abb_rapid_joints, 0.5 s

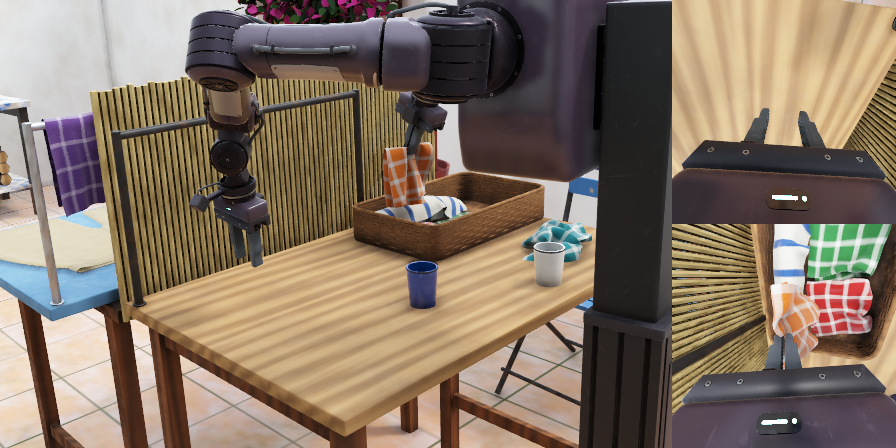R joints 112 68 -118 104 -63 -10 40, 549 -367 221, 39 -6 -92, -91 10 -39, 3. L joints 96 30 -119 81 -55 11 45, 564 148 113, 7 -15 -99, 99 -13 9, 42. Torso joints 793. Camera -448 1068 583, 62 -72 -29, -77 -64 -5
T_ROB_R: MoveAbsJ [111.8,68.0,-118.4,103.5,-62.8,-10.0,39.9], vmax, fine, tool0;
T_ROB_R: g_MoveTo 3.0;
T_ROB_L: MoveAbsJ [95.8,30.3,-119.2,81.3,-55.1,10.6,45.1], vmax, fine, tool0;
T_ROB_L: g_MoveTo 41.7;
Set_torso [792.9];

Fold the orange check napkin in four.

T_ROB_R: MoveAbsJ [111.1,68.8,-118.6,103.5,-61.6,-10.7,39.9], vmax, fine, tool0;
T_ROB_R: g_MoveTo 0.0;
